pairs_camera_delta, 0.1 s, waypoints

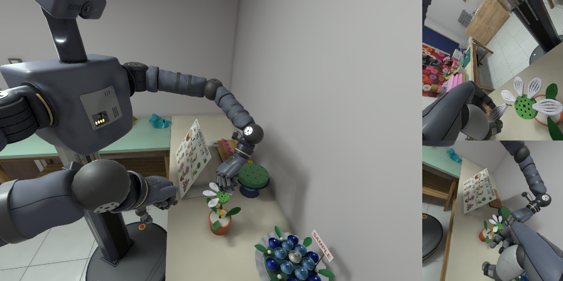R -137 174 460, -5 84 54, 38 -48 79, 17, tips 15 24 124, 16 69 125, 6 43 74, -10 40 66, -21 39 60. L 62 179 693, 9 95 30, 93 -20 32, 12, tips 15 -27 124, 15 -65 125, 6 -43 71, -10 -41 63, -22 -39 57. Base. Camera 802, 5 -84 -53

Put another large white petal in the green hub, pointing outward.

R: position x=+0 y=+1 z=+0 rotation rx=+0.1 ry=+0.2 rz=+0.3 grip=-1 thumb thumb_x=+0 thumb_y=+1 thumb_z=+0 index index_x=+0 index_y=+0 index_z=+0 middle middle_x=+0 middle_y=+1 middle_z=-1 ring ring_x=+0 ring_y=+0 ring_z=+0 little little_x=+1 little_y=+0 little_z=-1 | L: position x=-5 y=+16 z=-12 rotation rx=-4.2 ry=+9.1 rz=+8.2 grip=-12 thumb thumb_x=+0 thumb_y=-3 thumb_z=-1 index index_x=+0 index_y=+2 index_z=-1 middle middle_x=+0 middle_y=+0 middle_z=+0 ring ring_x=+0 ring_y=+1 ring_z=+1 little little_x=+0 little_y=+0 little_z=+0 | base forward=+0 left=+0 turn_left=+0.1
